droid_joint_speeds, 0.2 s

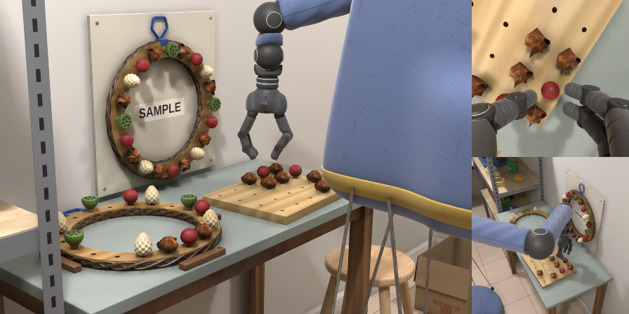R joints 98 54 -113 108 -71 -1 112, 712 -368 103, 2 2 -100, 86 51 3, 36, tips 0 -30 176, 15 29 178, -15 29 178. Torso joints 728. Base. Camera -429 1027 546, 65 -72 -25, -75 -67 0

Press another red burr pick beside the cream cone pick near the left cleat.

[-0.02, 0.03, 0.00, -0.05, 0.02, 0.00, -0.05, 0.76, 0.000, 0.000, 0.000, 0.000, 0.000, 0.000, 0.000, 0.000, 0.000, 0.006, 0.000, 0.000, 0.00]
